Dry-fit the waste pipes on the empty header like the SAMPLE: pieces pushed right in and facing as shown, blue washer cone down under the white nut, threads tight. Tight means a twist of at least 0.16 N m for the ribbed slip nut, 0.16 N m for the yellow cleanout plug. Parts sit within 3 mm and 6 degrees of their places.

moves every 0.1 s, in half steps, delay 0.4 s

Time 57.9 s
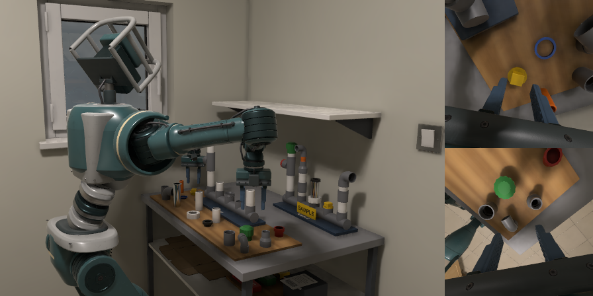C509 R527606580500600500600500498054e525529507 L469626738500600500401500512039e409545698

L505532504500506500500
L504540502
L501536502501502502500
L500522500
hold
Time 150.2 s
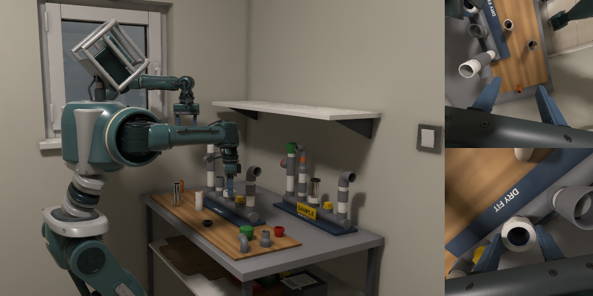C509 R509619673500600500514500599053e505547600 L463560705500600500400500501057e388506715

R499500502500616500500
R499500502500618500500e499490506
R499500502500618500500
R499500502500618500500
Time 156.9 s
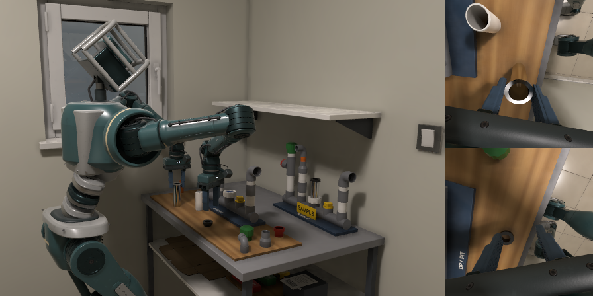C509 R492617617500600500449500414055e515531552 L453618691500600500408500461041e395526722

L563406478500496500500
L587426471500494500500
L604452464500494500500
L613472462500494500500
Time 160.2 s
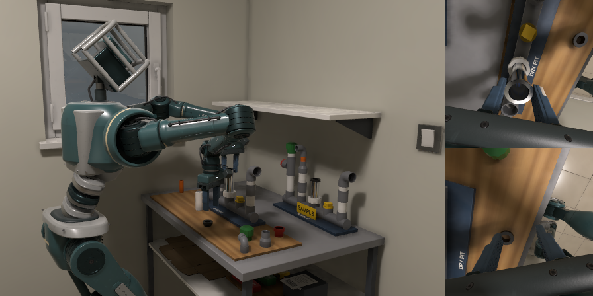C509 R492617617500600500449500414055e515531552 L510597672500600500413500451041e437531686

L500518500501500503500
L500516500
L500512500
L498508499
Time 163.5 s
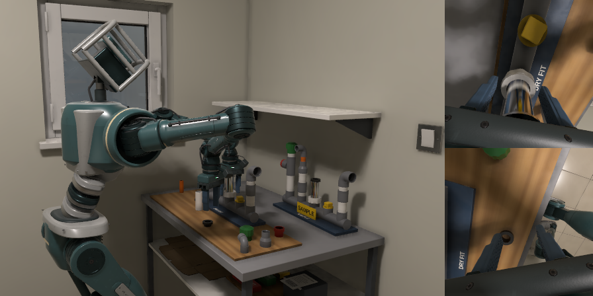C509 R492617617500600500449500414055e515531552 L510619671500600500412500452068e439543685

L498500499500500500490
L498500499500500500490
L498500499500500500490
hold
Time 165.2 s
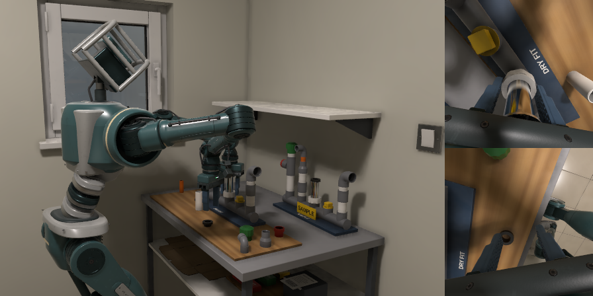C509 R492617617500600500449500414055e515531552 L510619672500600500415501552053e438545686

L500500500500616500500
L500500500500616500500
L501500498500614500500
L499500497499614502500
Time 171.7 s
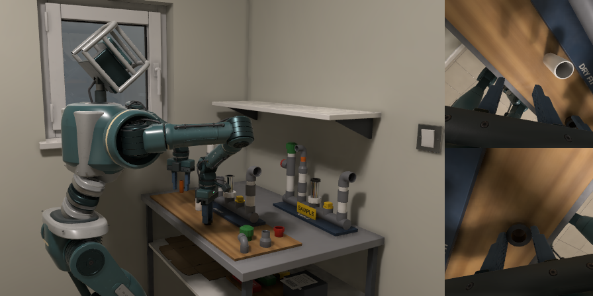C509 R488631632500600501467500405039e515539571 L459616677500600500591500458047e402538721

R533406564500496500500
R541422580
R547440592500496500500
R550454599
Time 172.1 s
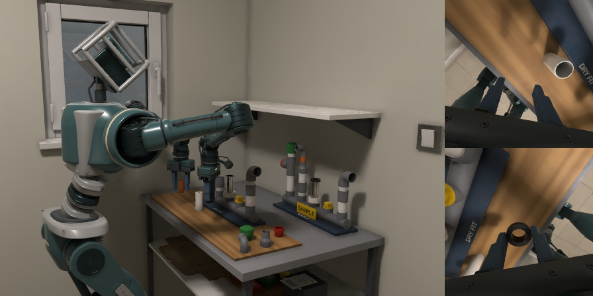C509 R491608638500600500469500405039e514527570 L459616677500600500591500458047e402537721

R550466599500498500500
R549474593
R538488571
R526500549
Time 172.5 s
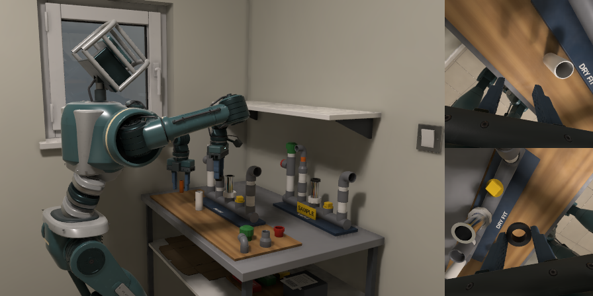C509 R501595657500600500472500404039e510525583 L459616677500600500591500458047e402538721

R512504523
R505502507501498498500
hold
hold
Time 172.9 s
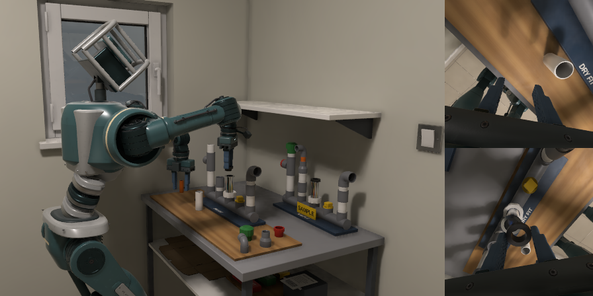C509 R508591671499600499472499404039e505527595 L459616677500600500591500458047e402538721

R500512500
R500524500
R500532500
R500534500
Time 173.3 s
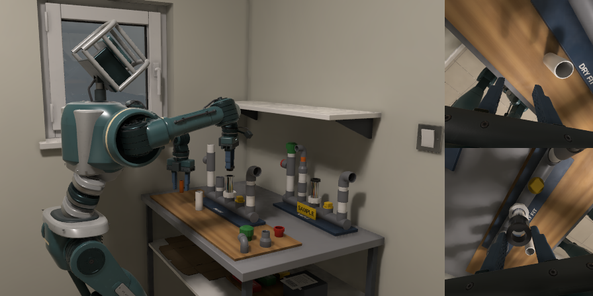C509 R509592673500600500473500404039e504528598 L459616677500600500591500458047e402538721

R500530500
R500524500
hold
R500506500
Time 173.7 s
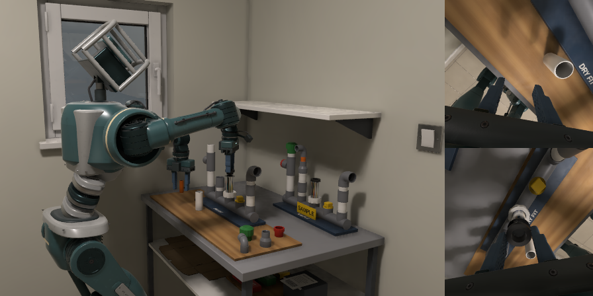C509 R509596673500600500473500404039e504530598 L459616677500600500591500458047e402538721

hold
hold
R500500500
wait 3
R500500500500500500512
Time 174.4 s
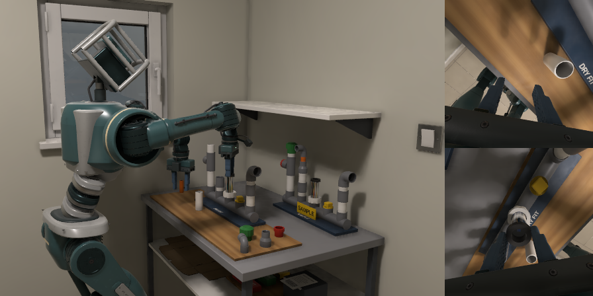C509 R509600673500600500473500404039e504532599 L459616677500600500591500458047e402538721

hold
hold
hold
R500492500
R499472497
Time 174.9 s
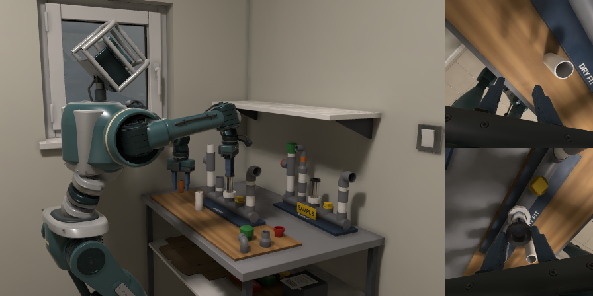C509 R509600673500600500473500404048e504532599 L459616677500600500591500458047e402538721

R499454481500502500492 L507498499
R496448445 L526492503
R492460411 L548486504
R489486391 L571482507
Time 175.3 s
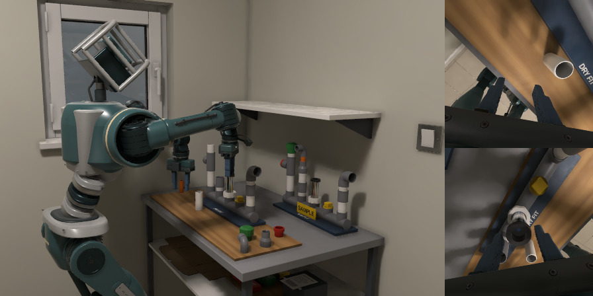C509 R509597673500600500473500404051e504531598 L459616677500600500591500458047e402538721

R490512382499502502500 L578484509
R493526380 L564494508
R497532377497502501500 L541502504
R503534378498502499500 L520504502
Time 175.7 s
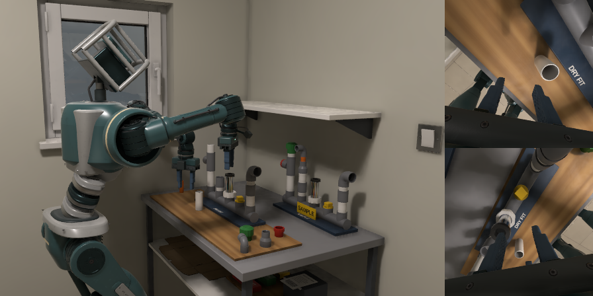C509 R508590657501600500472500404043e510524582 L469614678500600500591500458047e408537718

R513536381500502500500
R523538385499502502500e492522386
R535540387499502502500e484524393
R551538396
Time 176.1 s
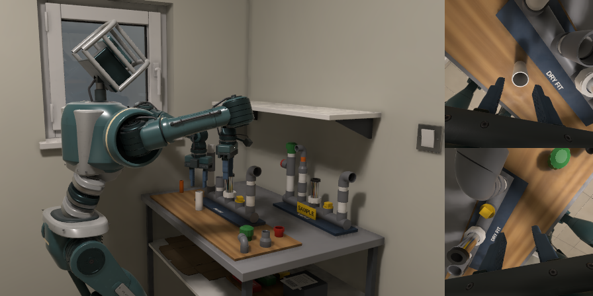C509 R507596631501600500470500404043e514526558 L478613679500600500591500458047e414539714

R564538405500502500500
R577540415
R584544423498502499500
R584552430
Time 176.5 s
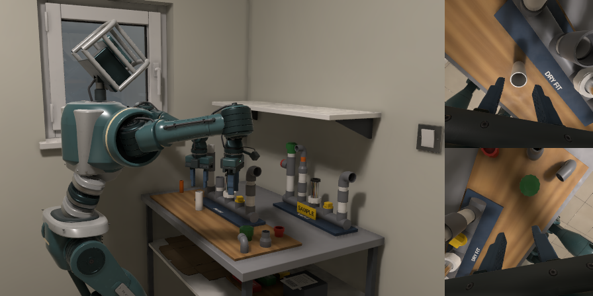C509 R515603608500600501469501405043e511531534 L478613679500600500591500458047e414539714

R572556439498502499500
R548554458e499510497
R526544478
R511522492
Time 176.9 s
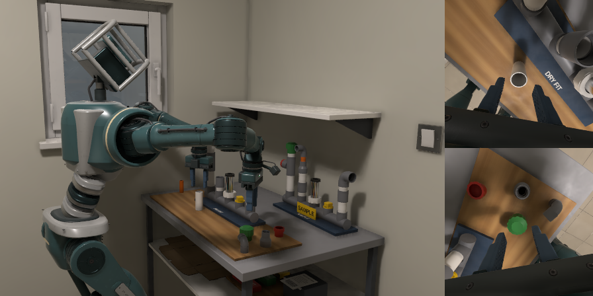C509 R532613591500600500468500405043e507538523 L478613679500600500591500458047e414539714

hold
hold
hold
hold
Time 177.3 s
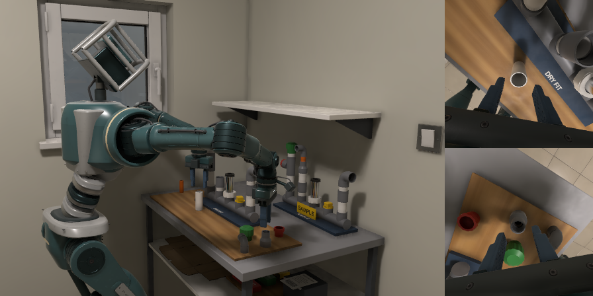C509 R539622585500600500468500405043e507540522 L478613679500600500591500458047e414539714

L502514501
L501530503
L499544502
L499546502
L500542500
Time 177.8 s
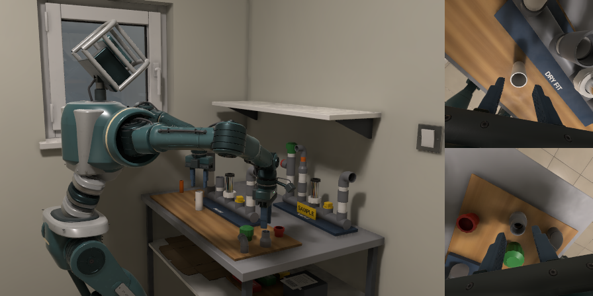C509 R539622585500600500468500405043e507540522 L478614679500600500591500458047e414539714

L500532500
L500520500
hold
hold
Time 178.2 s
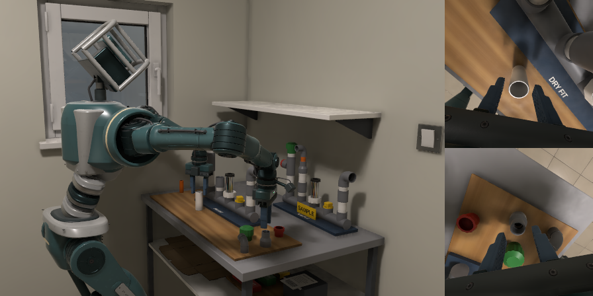C509 R539622585500600500468500405043e507540522 L478623680500600500591500458047e415543714

L501498498500500500460
L500500500500500500460
L500500500500500500460
L500500500500500500466
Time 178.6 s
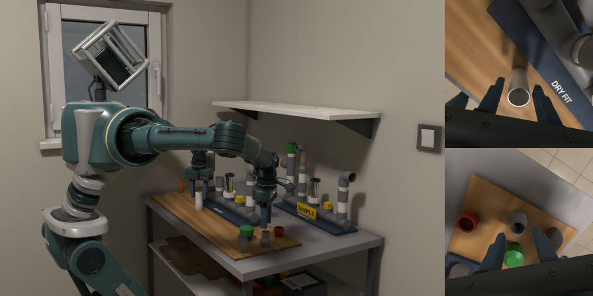C509 R539622585500600500468500405043e507540522 L478626680500600500591500458047e415546713

hold
hold
hold
hold
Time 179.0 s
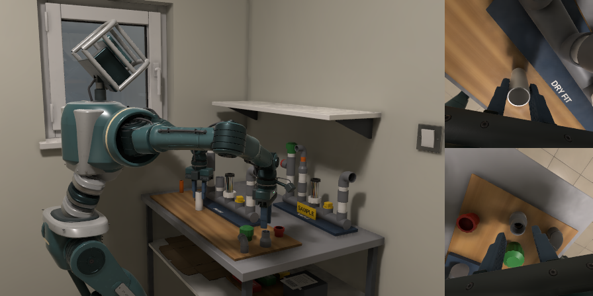C509 R539622585500600500468500405043e507540522 L478626680500600500591500458031e415546713

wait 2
L500478500
L500450500
L503420502500496500500
L505404503499490502500e493446501
L512396507500480500500
L520396509500472500500
L532404516500466500500
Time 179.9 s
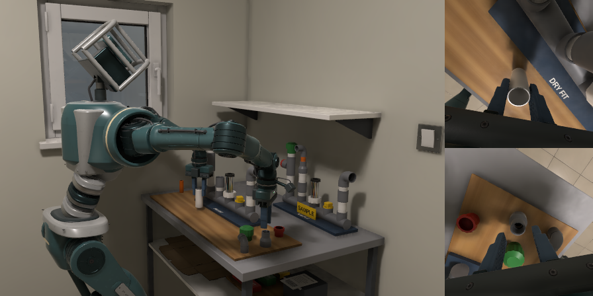C509 R539622585500600500468500405043e507540522 L478619680500600500591500458031e414541714

L546414523500466500500
L566440534500468500500
L577464538500472500500
L568490533502480501500
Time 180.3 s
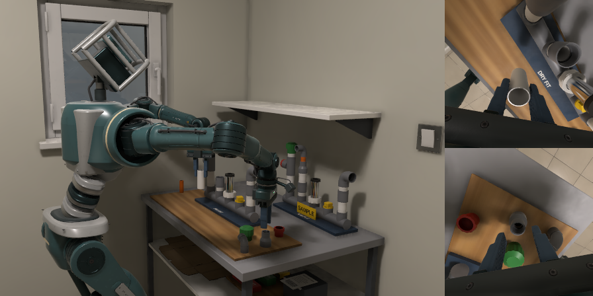C509 R539622585500600500468500405043e507540522 L481600681500600500595500470031e414532713

L548504524503490499500
L524508514501496498500
L509504505
hold
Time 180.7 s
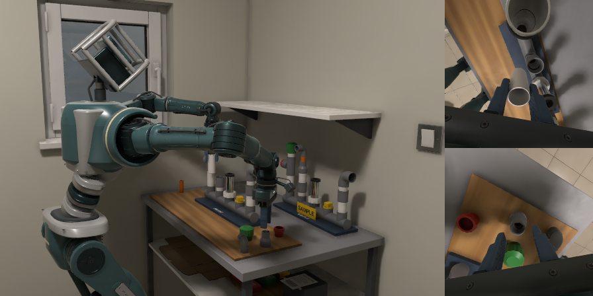C509 R539622585500600500468500405043e507540522 L495586688500600499600500495031e423529704

hold
hold
hold
L501510503
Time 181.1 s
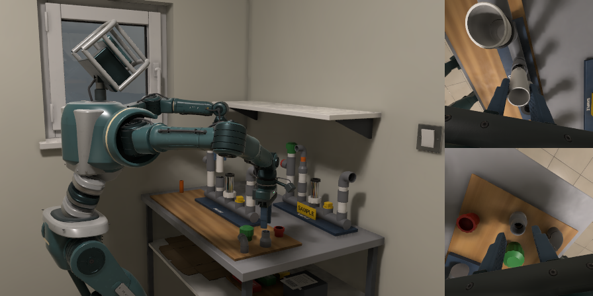C509 R539622585500600500468500405043e507540522 L500587690500600500600500499031e426530702

L501522503
L502530501
L500532500
L500532500
L500532500
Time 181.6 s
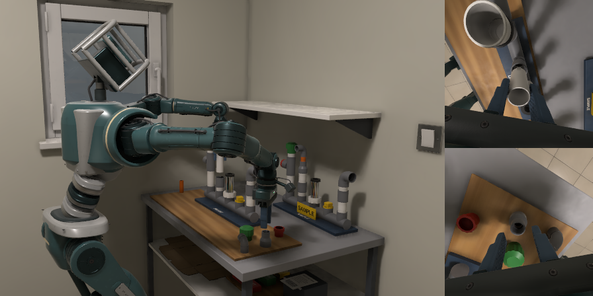C509 R539622585500600500468500405043e507540522 L500588691500600500600500499031e426531702

L500526500
L500520500
hold
hold
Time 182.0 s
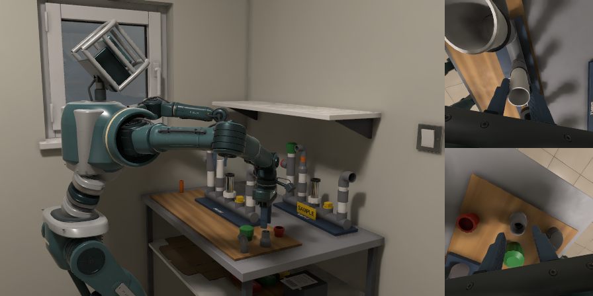C509 R539622585500600500468500405043e507540522 L500595691500600500600500499031e426534703

L500506500
hold
L500500500
hold
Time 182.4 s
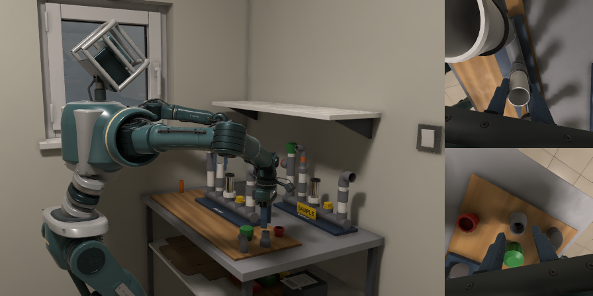C509 R539622585500600500468500405043e507540522 L500598691500600500600500499031e426535703

hold
hold
L500500500500500500512
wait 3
R500502500
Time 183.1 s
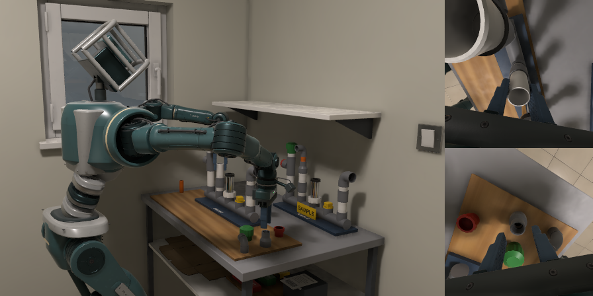C509 R539622585500600500468500405043e507540522 L500598691500600500600500499035e426535703

R501516503 L500480500
R501534503 L500456500
R502544501 L498420503
R502542501500500500460 L494392510
R500528500500500500460 L484380528
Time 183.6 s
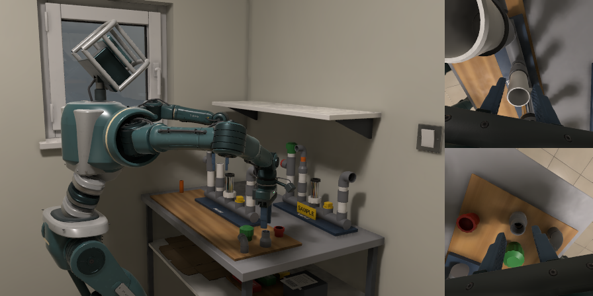C509 R539622585500600500467500405043e507540523 L500597691500600500600500499043e426535703

R498512499500500500460 L476390548
L460422576
R500500500 L448462597
L442500609
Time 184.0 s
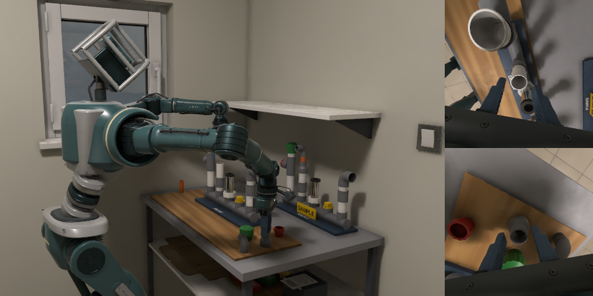C509 R539631586500600500468500405036e509542526 L500579692500600500600500498043e424525702

L440522613
L442542609
L446556602
L453578584e462532532
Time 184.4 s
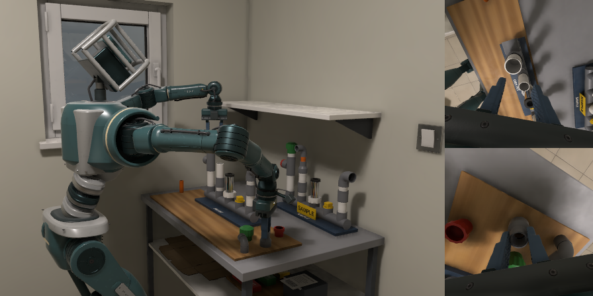C509 R539631586500600500467500405027e509542525 L491565709501600500600499498043e414522710

L464596565
L478596540
L489580519
L497546505
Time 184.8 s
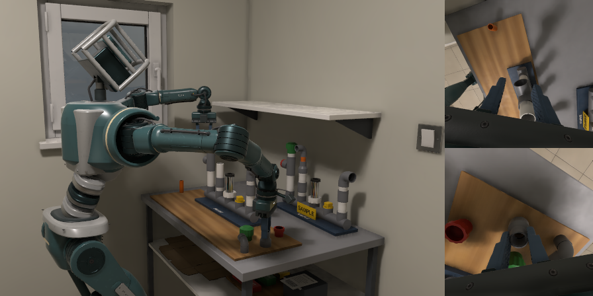C509 R539631586500600500467500405027e509542525 L480573729500600500600500498043e406526717

L500518500
hold
hold
R499472502 L500498500
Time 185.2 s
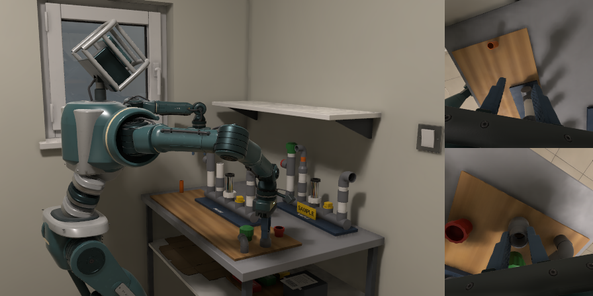C509 R539631586500600500467500405027e509542525 L475593739500600500600500498043e402535721

R498440503
R494408510
R486394517500498500500
R477390533e498466503
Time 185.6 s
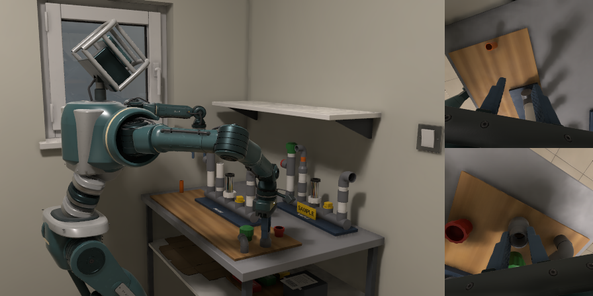C509 R539631586500600500467500405027e509542525 L475594739500600500600500498043e402536721

R467396548e504458518
R453412568499498502500e514464537
R443432583e518464554
R439454594
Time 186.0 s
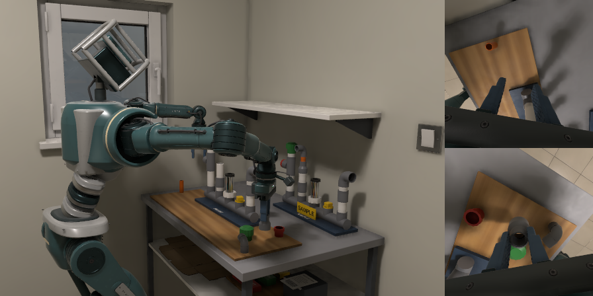C509 R537611588501600500468500405027e506537522 L475594739500600500600500498043e402535721

R438466600502498501500
R437472605
R441474607500498500500
R446474610e507470607
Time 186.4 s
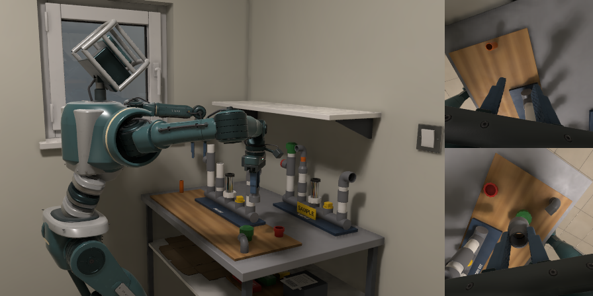C509 R527594603500600500469500405027e510528533 L475594739500600500600500499043e402536721

R452474611502498501500e497468608
R456472613502498501500e490476609
R460472613
R466474616
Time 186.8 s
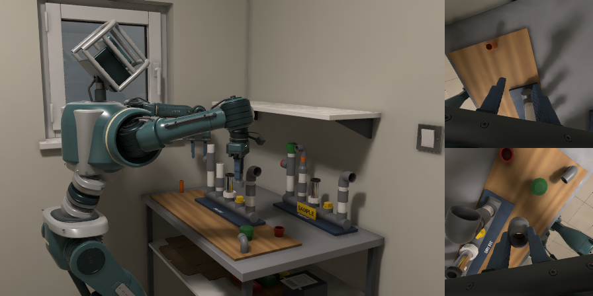C509 R514588626500600499470499405027e513522554 L475594739500600500600500499043e402535721

R471474619
R475474619501498498500
R478476618
R481478617503498499500
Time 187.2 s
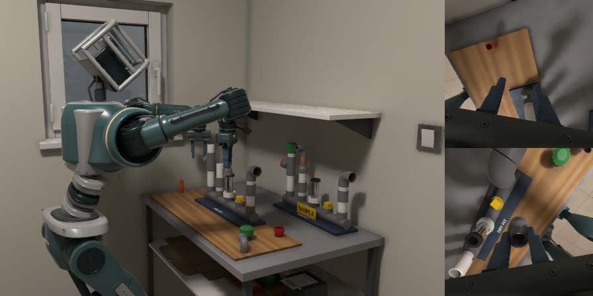C509 R505582650500600499471499404027e509519578 L475594739500600500600500499043e402535721

R481484613
R485494592
R489504565
R499506531
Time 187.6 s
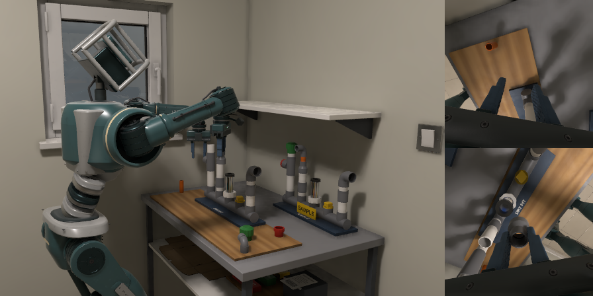C509 R499577675500600499472499404027e498520603 L475594739500600500600500499043e402535721

R502502508
hold
hold
R505506498
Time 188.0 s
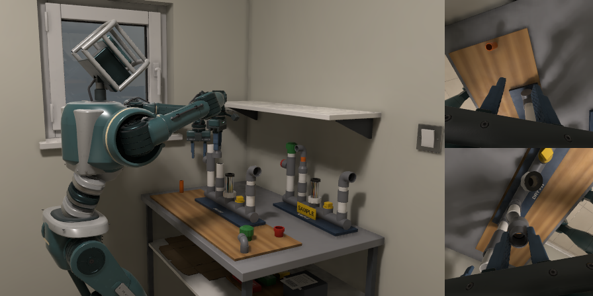C509 R496576692500600500472500404027e486525618 L475594739500600500600500499043e402535721

R510512499
R513514498497500501500
R513514498
R510516499
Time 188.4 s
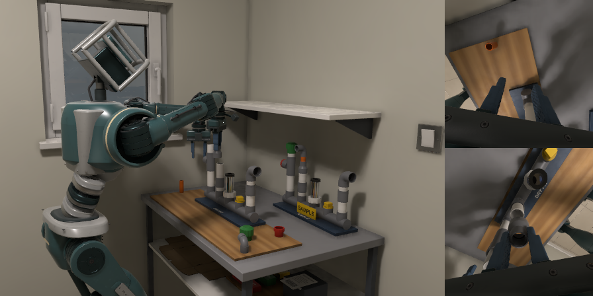C509 R496576692500600500472500404027e486525618 L475594739500600500600500499043e402535721

R510516499
R505516498
R503516499
R500518500
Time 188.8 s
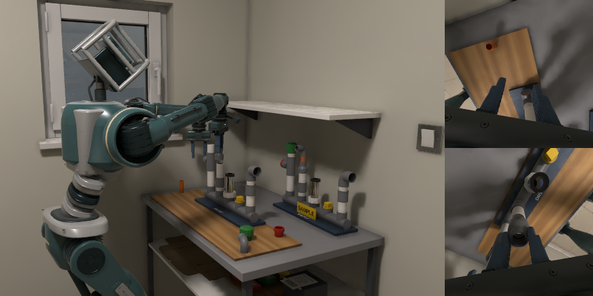C509 R498579692500600499472499404027e486527618 L475594739500600500600500499043e402535721

R500518500
R500518500
R500518500
R500518500
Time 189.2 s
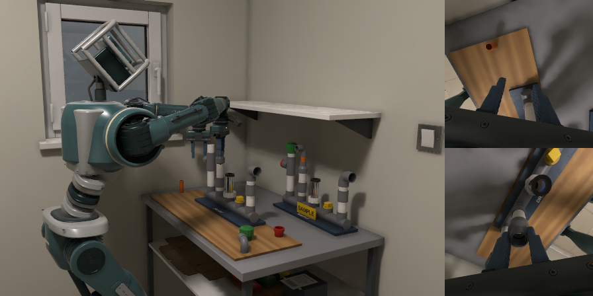C509 R499583692500600499472499404027e487529618 L475594739500600500600500499043e402535721

R500516500
R500510500
hold
hold
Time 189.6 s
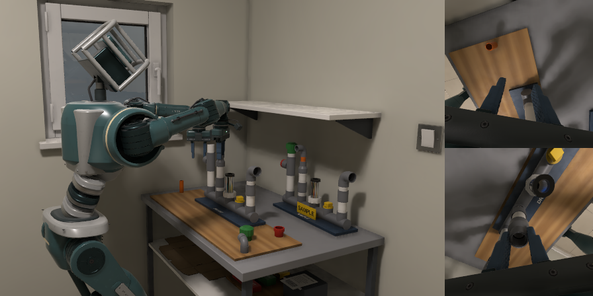C509 R499587692500600499472499404027e488531618 L475594739500600500600500499043e402535721

R500500500
hold
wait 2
R500500500500500500512
hold
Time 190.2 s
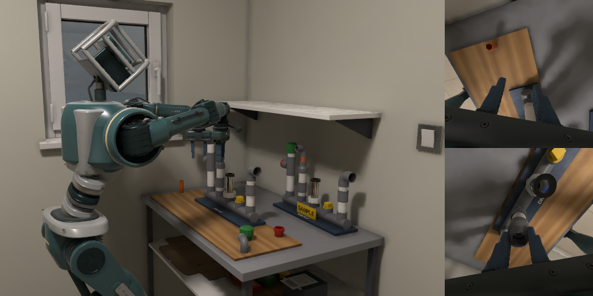C509 R499588692500600499472499404027e488531618 L475594739500600500600500499043e402536721

hold
hold
L500498500
R500484500 L498482495
R499462497 L496460486500500500522
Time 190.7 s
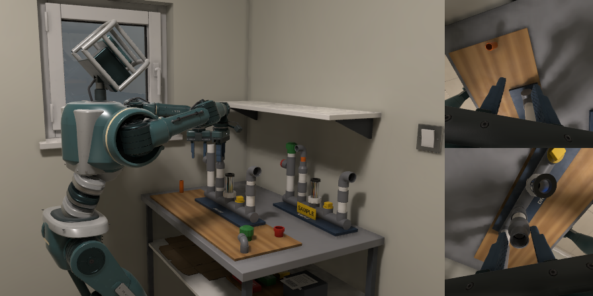C509 R499588692500600499472499404039e488531618 L475594739500600500600500499043e402535721

R500444470 L489448457500498500500
R504442436 L480450425
R510454403 L473466400500498500500
R510470387 L470486390499496502500
R510482382 L472500386499496502500
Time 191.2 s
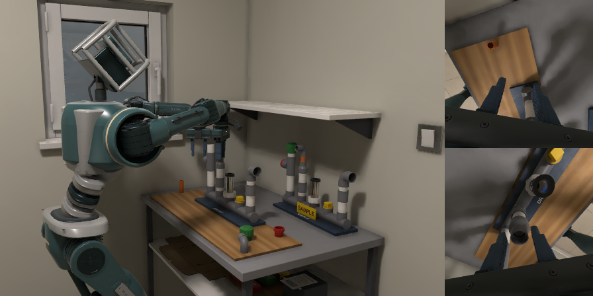C509 R499583691500600499472499404039e489527615 L474589737500600500600500499048e399532721

R510488380 L479506385
R511490378 L492508382500496500500e516486491
R511490378500500500500 L509508381e536486484
R510490380 L533510390497496501500e564490471
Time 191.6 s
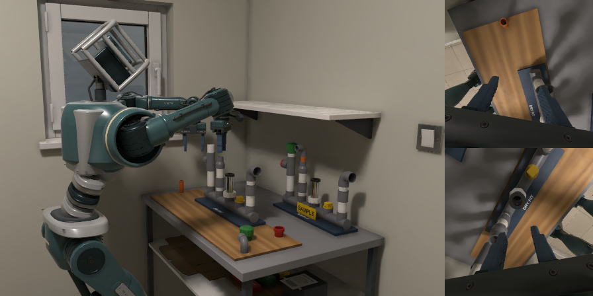C509 R501575671500600500472500404039e504518592 L468583716500600500600500501065e393528723

R510490380 L560510405
R511494381 L579518420500498500500
R511496385 L585528433500498500500
R507504405 L566538454
